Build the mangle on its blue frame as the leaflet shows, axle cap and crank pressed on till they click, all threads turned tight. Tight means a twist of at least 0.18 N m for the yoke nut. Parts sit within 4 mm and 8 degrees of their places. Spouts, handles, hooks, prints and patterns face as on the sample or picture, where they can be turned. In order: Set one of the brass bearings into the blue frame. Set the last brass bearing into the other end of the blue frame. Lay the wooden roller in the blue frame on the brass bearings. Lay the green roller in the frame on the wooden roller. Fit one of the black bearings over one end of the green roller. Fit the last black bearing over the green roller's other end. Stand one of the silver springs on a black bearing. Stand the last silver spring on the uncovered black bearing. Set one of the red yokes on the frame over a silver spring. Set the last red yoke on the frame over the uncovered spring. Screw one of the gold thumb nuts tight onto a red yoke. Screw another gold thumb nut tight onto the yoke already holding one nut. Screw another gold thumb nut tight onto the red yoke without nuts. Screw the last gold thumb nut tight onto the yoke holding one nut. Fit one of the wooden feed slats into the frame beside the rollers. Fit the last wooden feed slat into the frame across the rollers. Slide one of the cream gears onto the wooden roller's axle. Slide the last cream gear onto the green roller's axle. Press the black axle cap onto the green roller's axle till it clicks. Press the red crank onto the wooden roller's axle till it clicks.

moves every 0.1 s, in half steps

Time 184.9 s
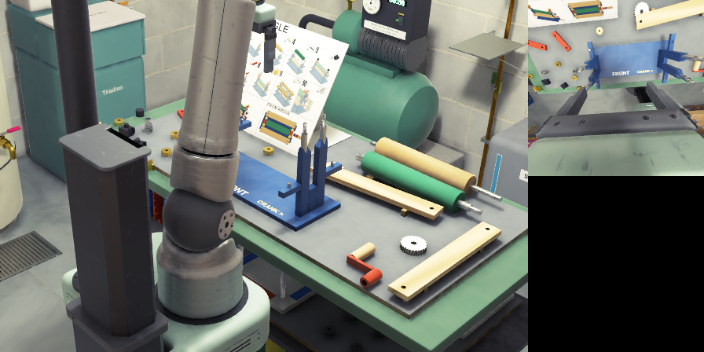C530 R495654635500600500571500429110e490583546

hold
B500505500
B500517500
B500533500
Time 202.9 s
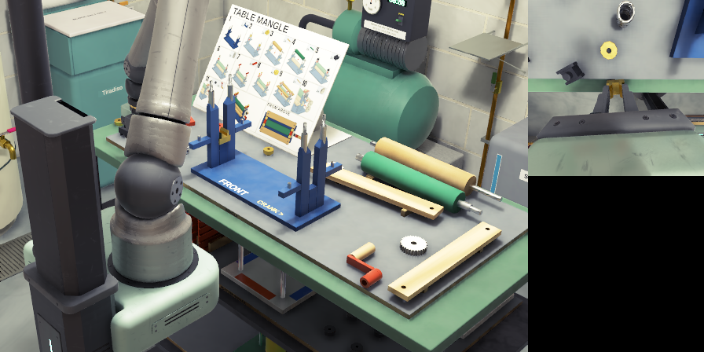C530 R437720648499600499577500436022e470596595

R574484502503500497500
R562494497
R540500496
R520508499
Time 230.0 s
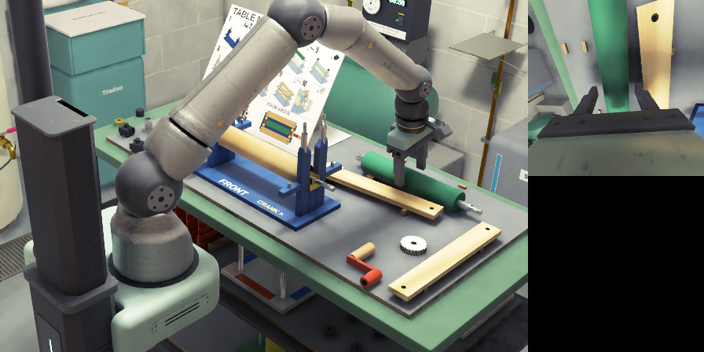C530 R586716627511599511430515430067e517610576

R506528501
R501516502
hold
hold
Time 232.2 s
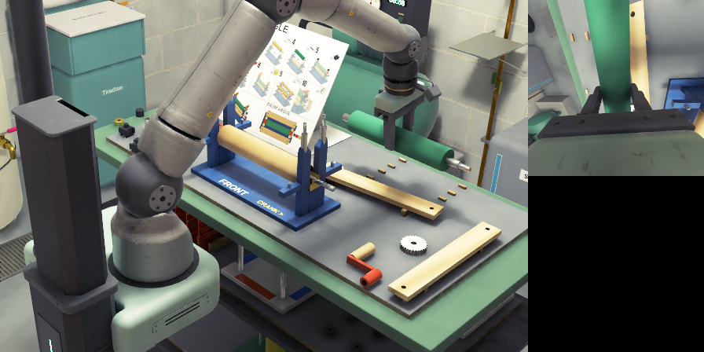C530 R575692627509599509430513430050e505598572

R435398498497500503500
R429402498495500504500
R423408500
R418412499497500503500
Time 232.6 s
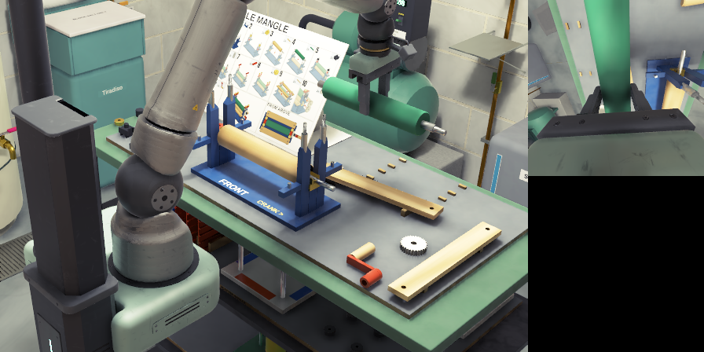C530 R559672626507600506429509430050e491589567

R412418499497500505500
R405428499
R399436499497500503500
R393446498497500503500
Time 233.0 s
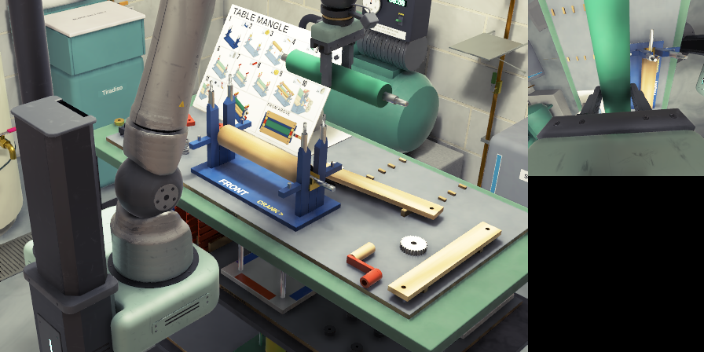C530 R538657626504600504429506430050e477582560

R392458499495500504500
R386476499
R388496498498498504500
R398526497497498505500
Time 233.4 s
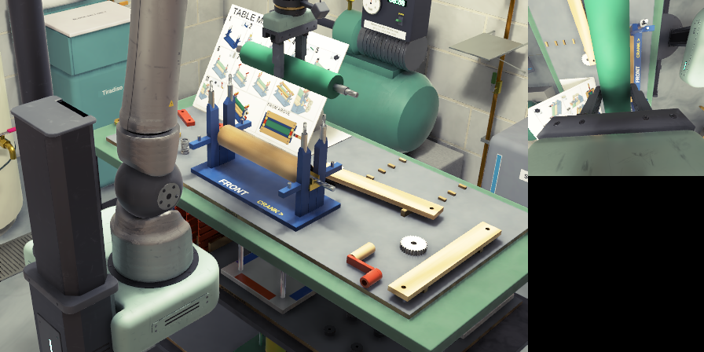C530 R516654625502600502429503429050e464579551

R419552498
R452566500497500503500
R479566499
R494564499
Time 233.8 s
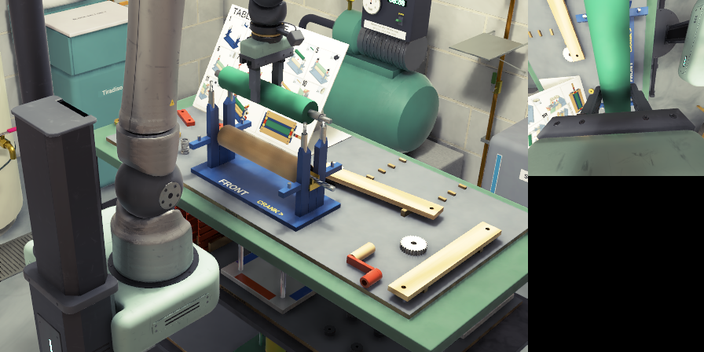C530 R505671625500600500429500429050e463578551

R497562500
R500560500
R500556500
R499544498
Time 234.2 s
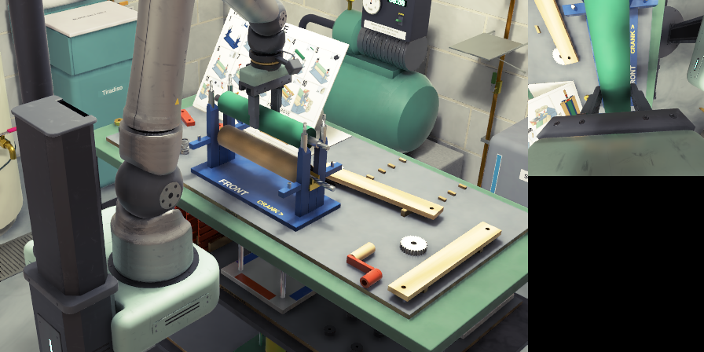C530 R504685625500600500429500429050e467580556

R499530498
R500512500
hold
hold
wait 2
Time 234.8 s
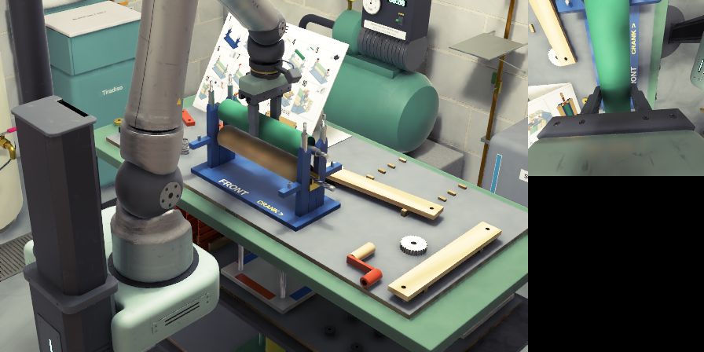C530 R504688625500600500429500429050e468580558

hold
R500496500502500499500
R500502500503500495500
R500506500505500493500
R500506500
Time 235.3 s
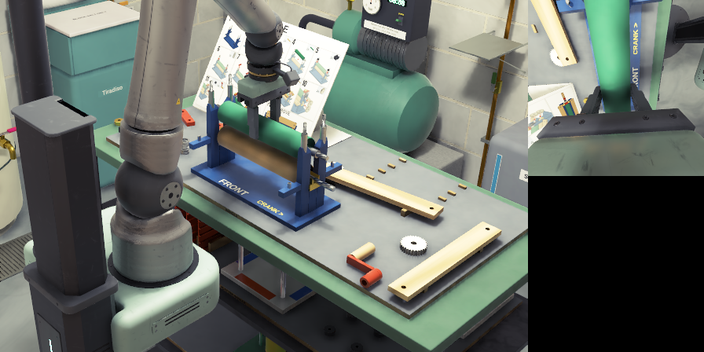C530 R504690625503600502429504429050e468580558

R499504498
R500506500
R500504500
hold
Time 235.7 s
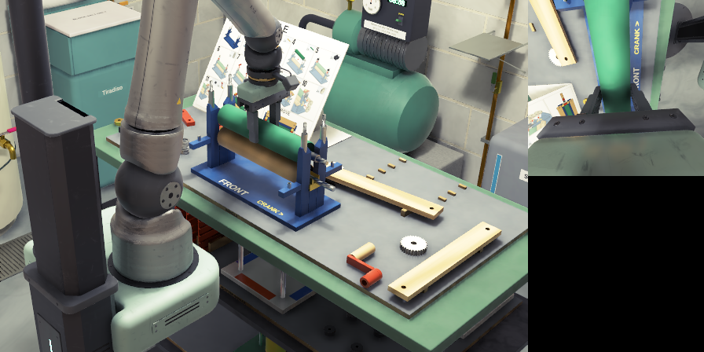C530 R504692625503600503429504429050e468580558

R500494500500500500500
hold
hold
R499496498
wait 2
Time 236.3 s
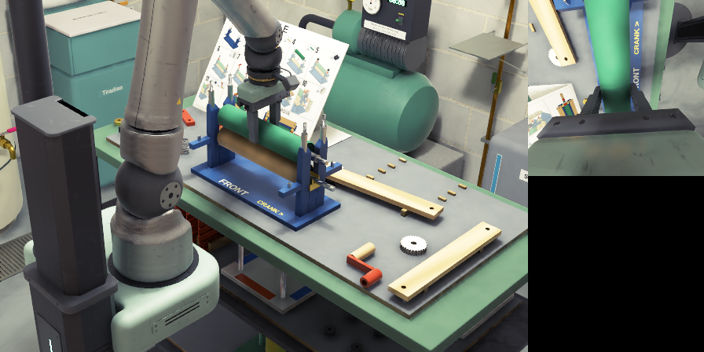C530 R504692625503600503429504429050e468580558

R500500500499500498511
hold
hold
hold
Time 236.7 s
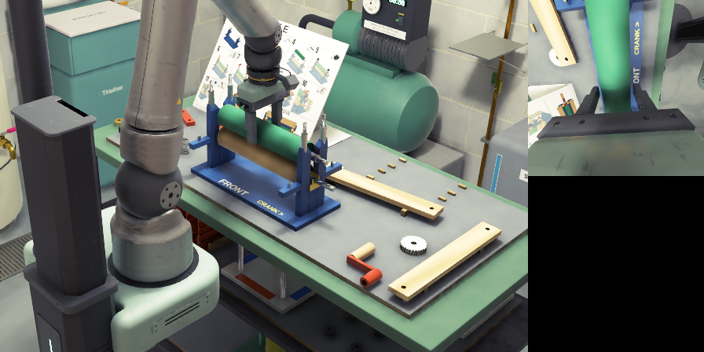C530 R504691625504600502429504429061e468580559

hold
hold
R499482498
R499462498
R496444501
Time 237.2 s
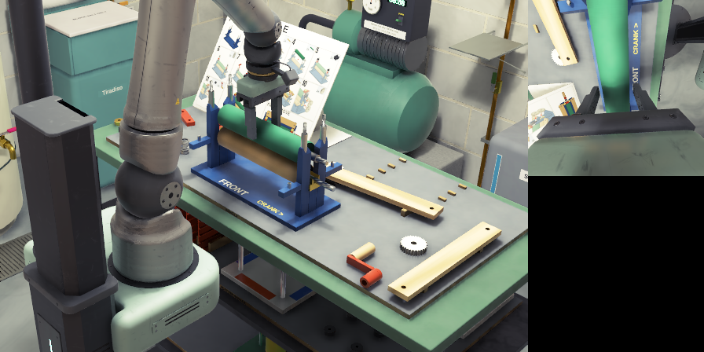C530 R504687625504600502429504429061e466580556

R491430505
R475416517500498500500
R455412533
R435426550498498501500
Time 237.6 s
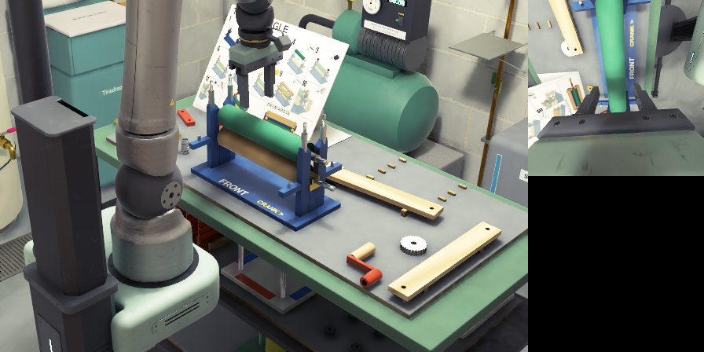C530 R498670629504600502430504429061e461578551

R419446559
R412468566498498501500
R407486569
R405504571500498503500
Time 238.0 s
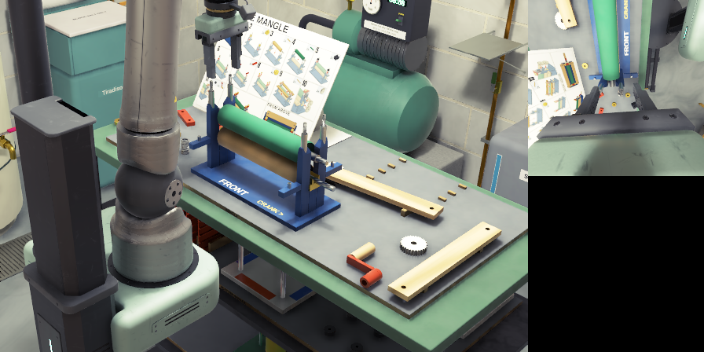C530 R479662643503600501431503428061e461579556

R405516571500496503500
R409528568
R410536567
R412546566501498502500
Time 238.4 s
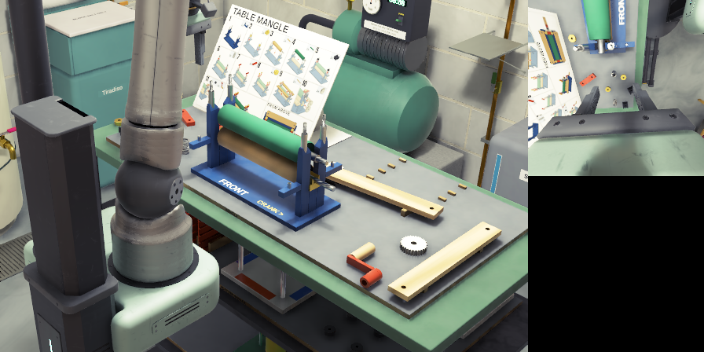C530 R458667658502600501432502427061e463583571

R415554563
R419560559500498500500
R423566557500496500500
R427574556500496503500
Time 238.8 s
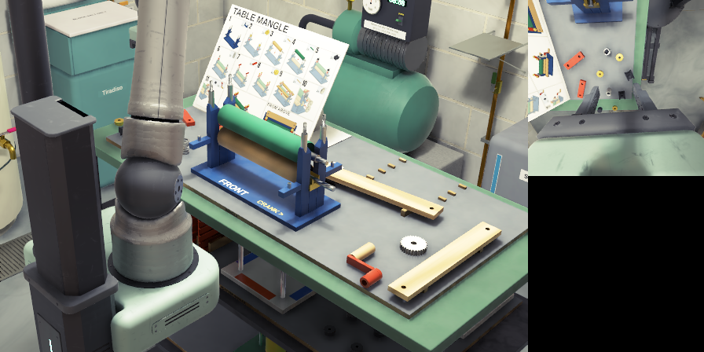C530 R442678670502600500433502426061e461591589

R430580553
R435586550501498502500
R441588545e478558569
R450580537501498502500
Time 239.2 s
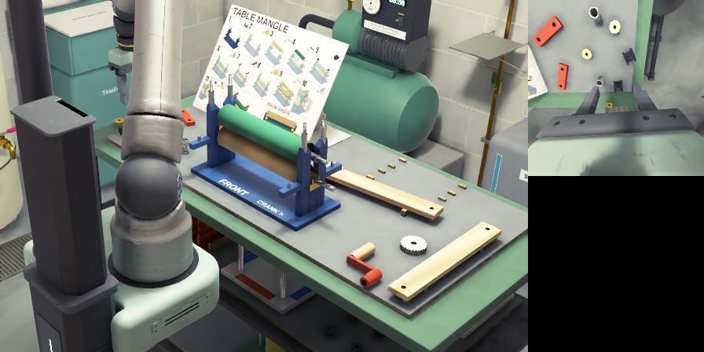C530 R425699682501600500435500424061e455603606

R461570528
R475550520
R484534513
R492514506
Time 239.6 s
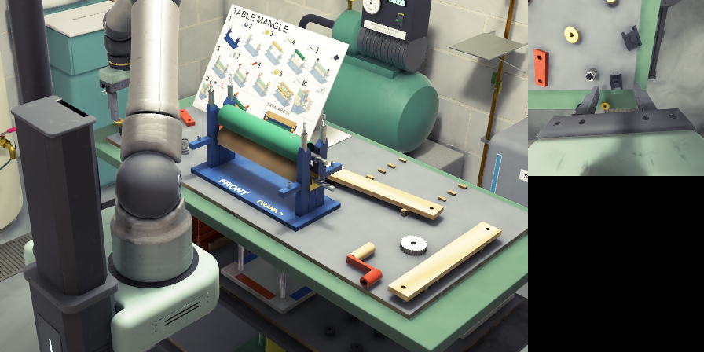C530 R419711687500600500435500424061e451612613

hold
hold
hold
R500500500
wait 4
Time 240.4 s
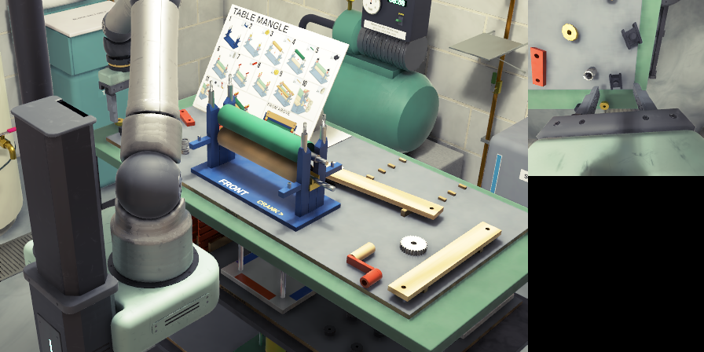C530 R418712687500600500435500424061e451612613

R500514500
R500528500
R500530500
R502524499500498500500
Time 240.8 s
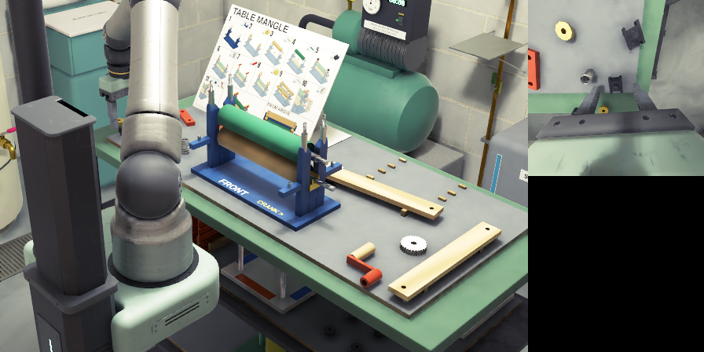C530 R418717687500600500435500424061e451614615

hold
R501504502500500500500
hold
hold
R500498500500500500460
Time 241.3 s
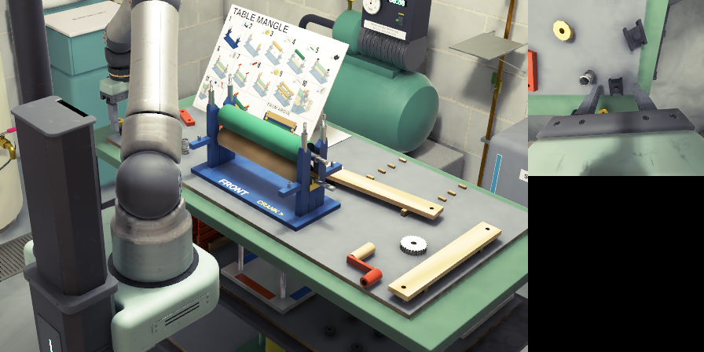C530 R419718687500600500436500423061e451614615

R500498500500500500460
R500500500500500500460
hold
hold
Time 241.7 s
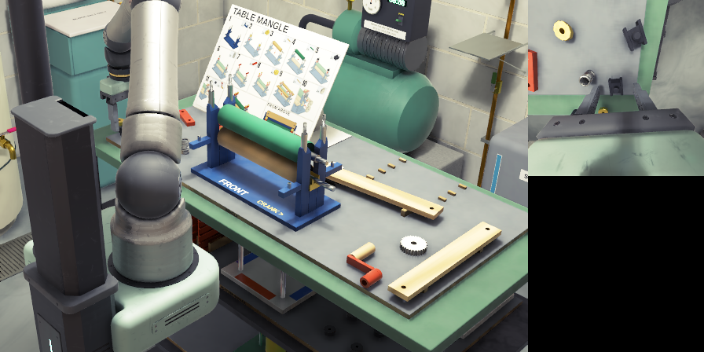C530 R419718687500600500436500423061e451614615

hold
R500500500500500500465
hold
hold
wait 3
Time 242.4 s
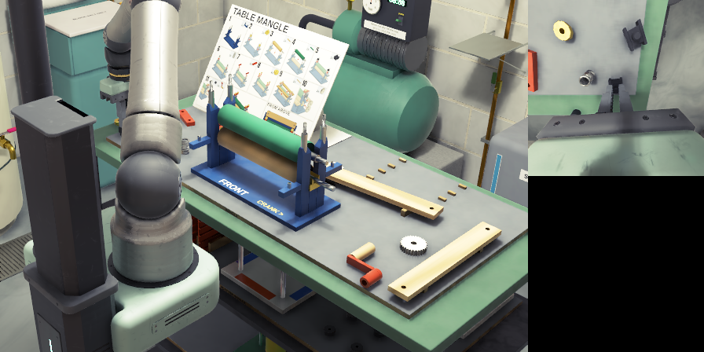C530 R419718687500600500436500423010e451614615

R502478499500498500500
R507454497500492500500
R520428489502476499500e522464470
R531410481502462496500e532452457
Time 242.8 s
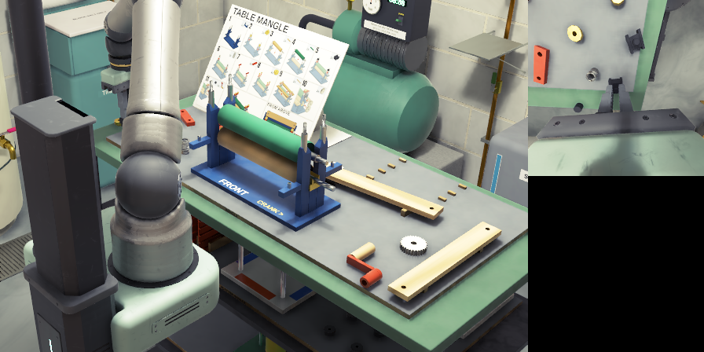C530 R421708686501600501443501418010e453610611

R538400474503456495500
R544400472502454496500
R550404470501454494500
R555406466501454494500
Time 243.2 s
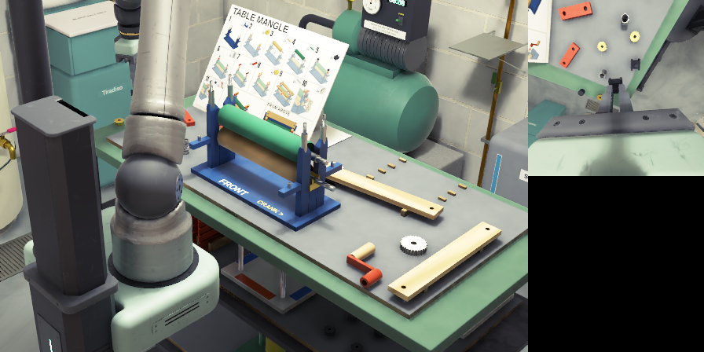C530 R431686680504600504475505403010e460598599

R558410464501452494500
R564414462499452493500
R569420455499454493500
R573428454501454492500
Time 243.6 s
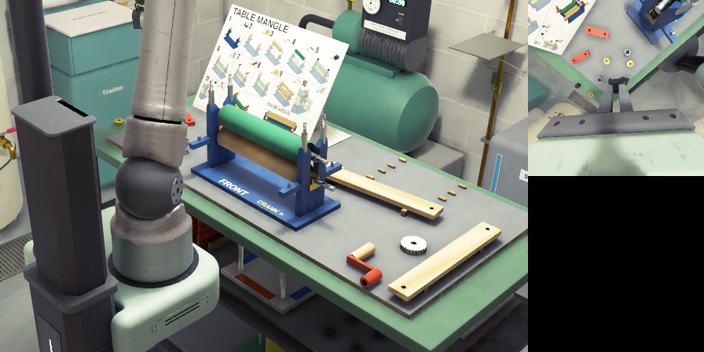C530 R445667671507600507511506401010e465588582

R580438449501452492500
R584446448498452491500
R590458443498454491500
R590476443498454491500
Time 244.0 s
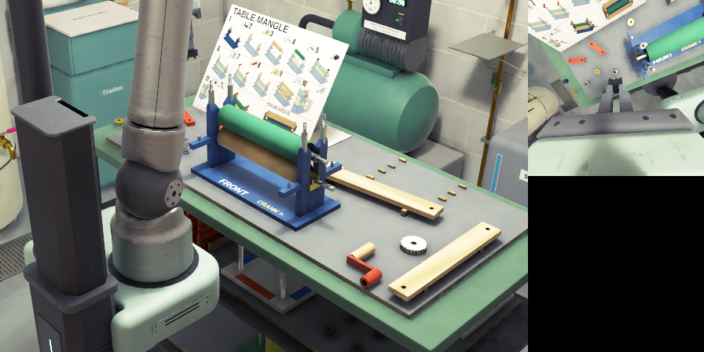C530 R461656661510599510542505409010e464581565

R586502447498454491500
R576528454498458491500
R549548471498474494500
R518560488497488497500
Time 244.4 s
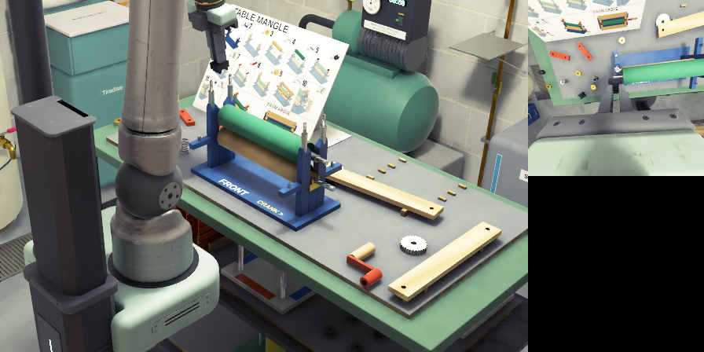C530 R479660650512599512569501428010e462579556

R503566497
R500562500
R500550500
R500534500
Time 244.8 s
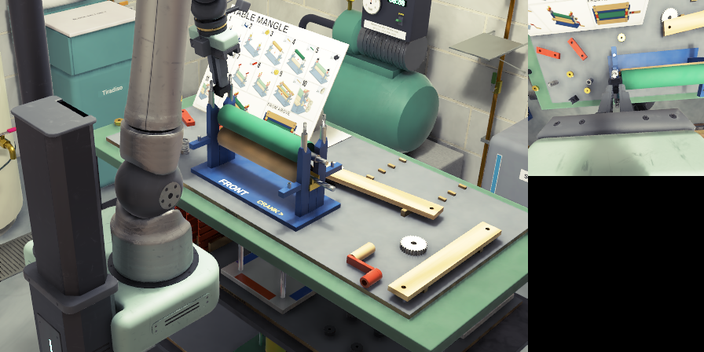C530 R480672650512599512571499429010e465580560

R500518500
hold
hold
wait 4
R500502500
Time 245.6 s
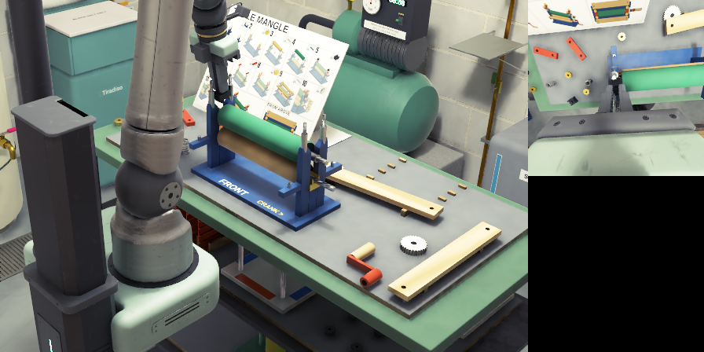C530 R480675650512599512571500429010e466580561

R499506498
R499510498503500500500
R497512497
R497510497500500500500
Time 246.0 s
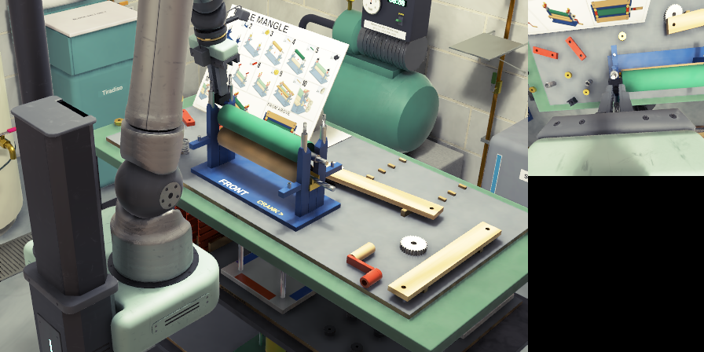C530 R480677649512598513571500429010e466580560

R497510497
R497510497498500501500
R500508500494500505500
R503508503490500510500e529508520
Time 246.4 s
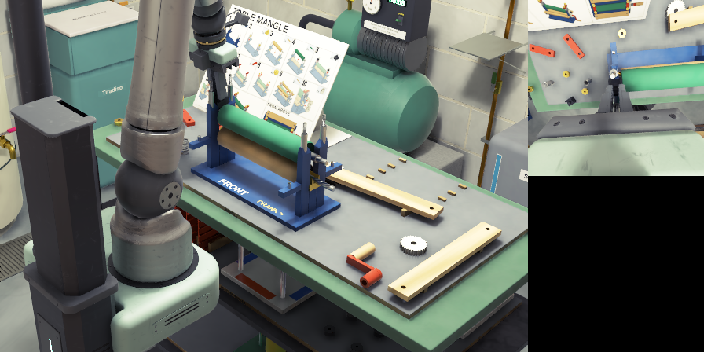C530 R479679649511599511571500429010e467581562

R504508505487500513500
R504506502487500513500
R500508503492500509500
R501510502495500507500
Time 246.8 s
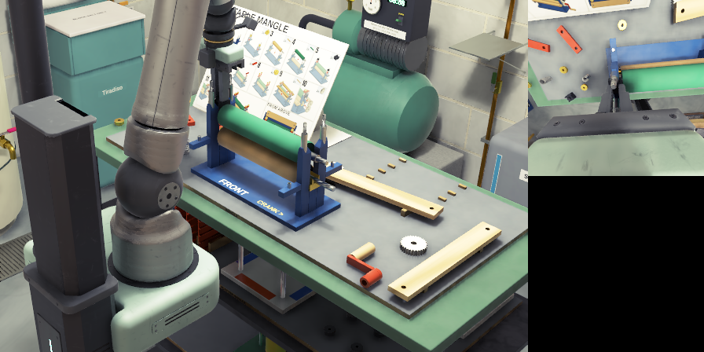C530 R480681650503600503570500429010e473583567

R500510500495500504500
hold
R500502500
hold
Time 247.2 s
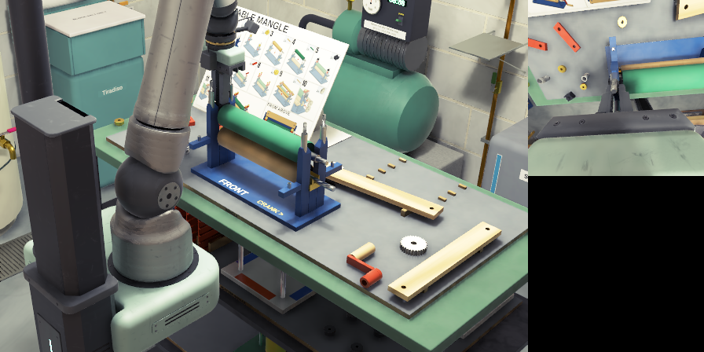C530 R480683650500600500570500429010e474584568

hold
R500500500500500500510
hold
hold
hold
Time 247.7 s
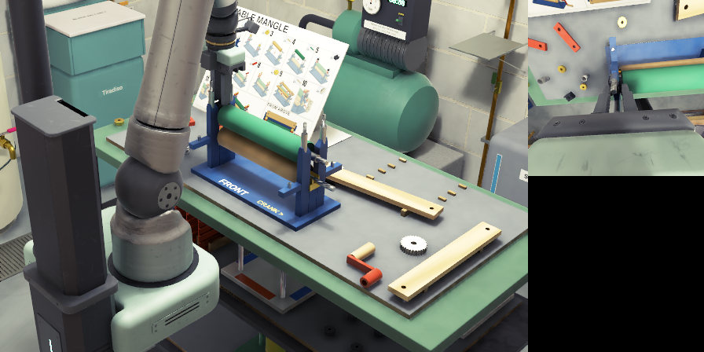C530 R480683650500600500570500429020e474584568

hold
hold
R500480500500500500508
R500456500
R496428501
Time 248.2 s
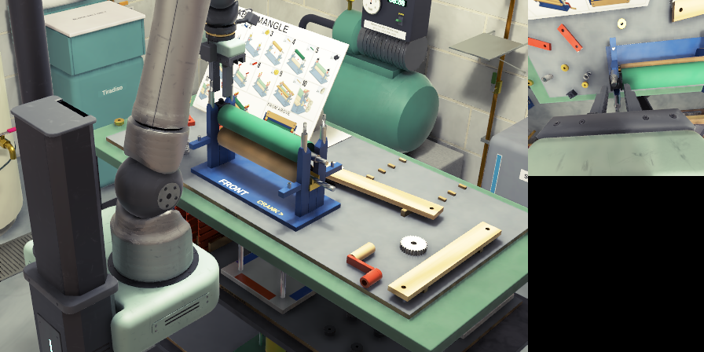C530 R480676650500600500570500429028e473583567

R493408503
R482396507
R468396511500498500500
R445410518500492500500
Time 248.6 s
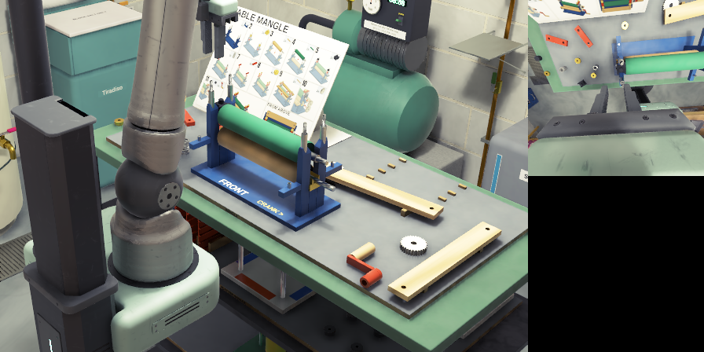C530 R474653652501600501572500430028e468581562

R426432526498484501500
R417474531498462501500
R413514532500440500500
R418548529500430500500
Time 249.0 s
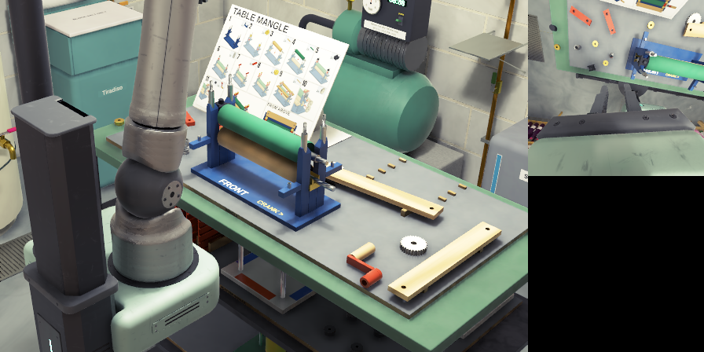C530 R458649657500600500588500452028e467582567

R429568526500426500500
R441580522500428500500e522522547
R445586518500428500500
R454590516500428500500
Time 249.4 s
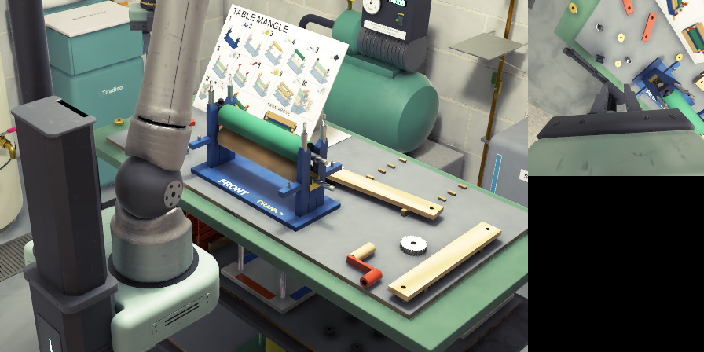C530 R443668662501600500599499514028e471587578

R457592514501428502500
R462594513501428502500
R466596512500428500500
R468598511500428500500
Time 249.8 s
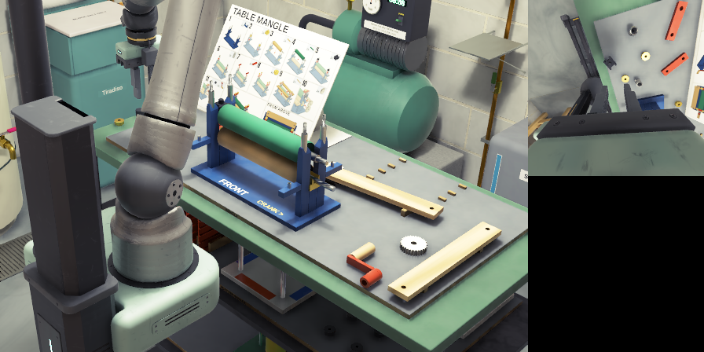C530 R434690665500600500577500564028e475595591

R472596510500430500500
R476588509500436500500e519550556
R481576508501446502500
R488554504501460502500
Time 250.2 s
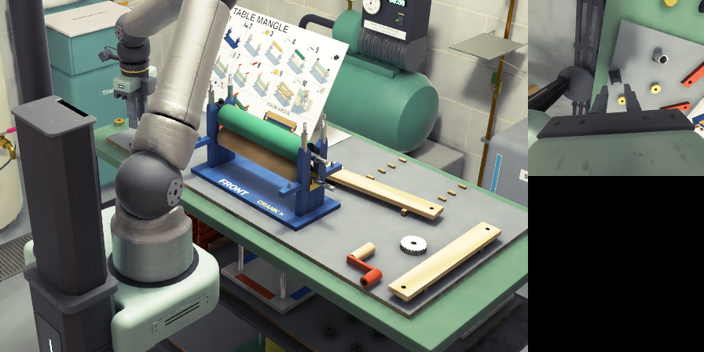C530 R430707667500600500543500590028e479606604

R494534502500474500500
R497516500500488500500
R498504501
hold
hold
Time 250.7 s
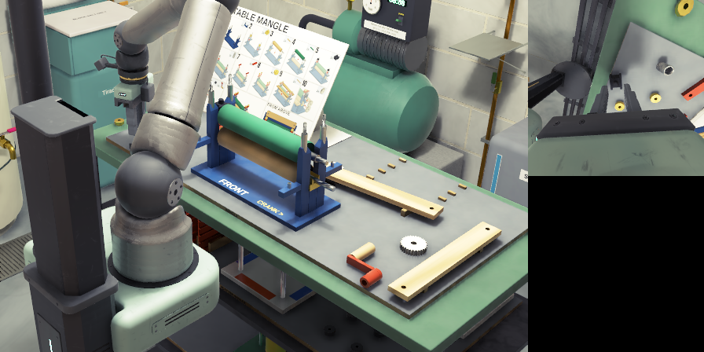C530 R428711667500600500532500595028e479609606

hold
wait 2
R500514500
R502528499
R502530499
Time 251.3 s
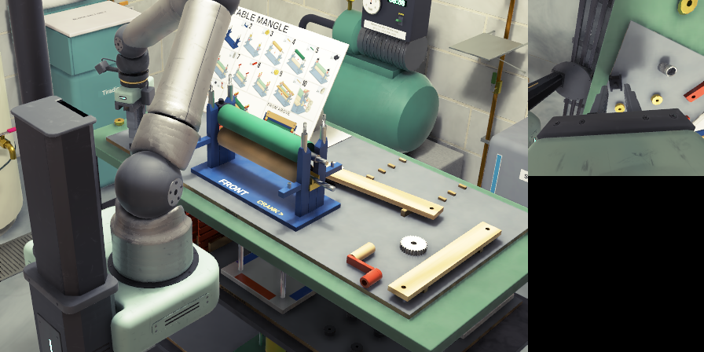C530 R429713667500600500532500595028e479610608

R500522500502502499500
R500514500
hold
hold
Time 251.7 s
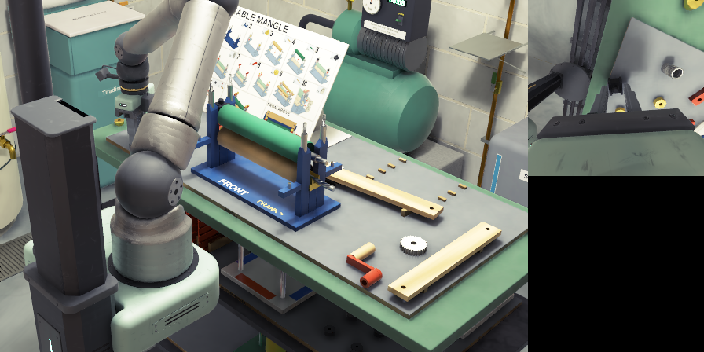C530 R429718667500600500533500594028e479611609

hold
R500500500500500500472
hold
hold
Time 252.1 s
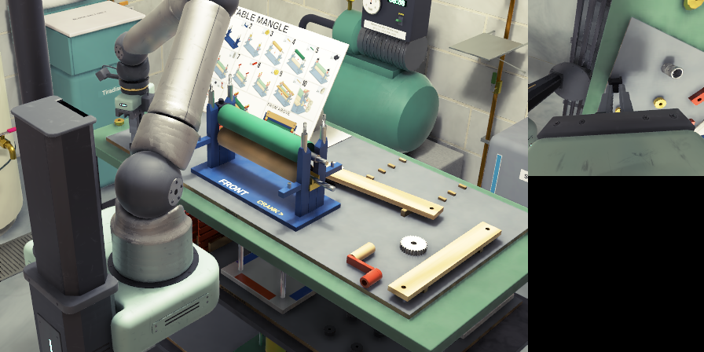C530 R429718667500600500533500594010e479611609

hold
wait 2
R501478494500502500500
R503454485500508500500
R514434463502524499500
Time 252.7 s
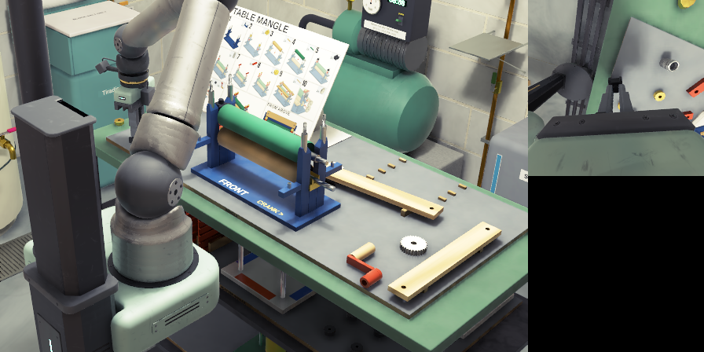C530 R429711664500600501538499592010e479607605

R523422443502538499500
R532414431502544499500e494424400
R538414429503546497500e487426388
R546416430503548497500
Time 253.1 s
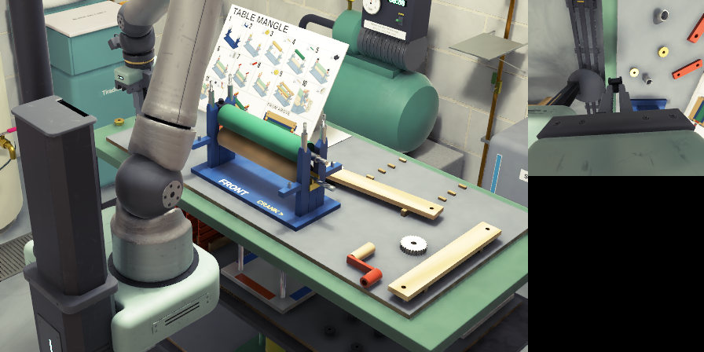C530 R437692650502600504567496574010e477591584

R552418430502548499500
R559424433502546499500
R563430434502544499500
R567436436504544499500
